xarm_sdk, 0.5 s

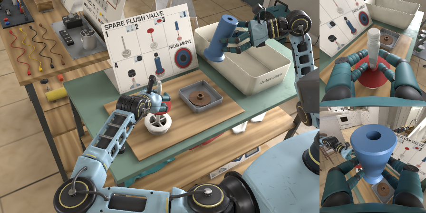R 549 -98 1158, 48 80 -37, 85 -52 0, 47, tips 19 -31 130, 19 33 131, -19 28 130, -19 -26 130. L 565 123 960, 54 -65 -53, -77 -63 0, 18, tips 19 18 131, 19 -17 131, -19 -19 131, -19 19 132. Base. Camera -114 444 1676, 63 -30 -71, -41 -91 3
right.set_servo_cartesian([548.9, -98.2, 1158.3, -179.9, -68.5, 58.6])
right.set_gripper_position(358)
right.move_thumb(18.9, -30.6, 129.8)
right.move_index(18.6, 32.7, 130.9)
right.move_middle(-18.6, 27.7, 130.4)
right.move_ring(-18.6, -26.5, 130.2)
left.set_servo_cartesian([565.0, 122.6, 960.3, -179.9, -57.8, -50.7])
left.set_gripper_position(141)
left.move_thumb(18.7, 17.6, 131.0)
left.move_index(18.6, -17.0, 130.7)
left.move_middle(-18.6, -18.7, 131.4)
left.move_ring(-18.6, 19.5, 131.8)
base.move(0.0, 0.0, 0.0)

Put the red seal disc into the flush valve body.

right.set_servo_cartesian([548.7, -98.4, 1158.5, -179.9, -68.6, 58.7])
right.set_gripper_position(246)
right.move_thumb(19.0, -3.7, 120.1)
right.move_index(16.6, -10.3, 110.9)
right.move_middle(-20.6, -7.3, 115.4)
right.move_ring(-20.6, 7.5, 115.2)
left.set_servo_cartesian([564.2, 123.1, 884.6, -180.1, -57.8, -49.2])
left.set_gripper_position(155)
left.move_thumb(18.7, 18.6, 131.0)
left.move_index(18.6, -19.1, 130.7)
left.move_middle(-18.6, -2.8, 125.5)
left.move_ring(-18.6, 1.4, 124.7)
base.move(0.0, -0.1, 0.0)
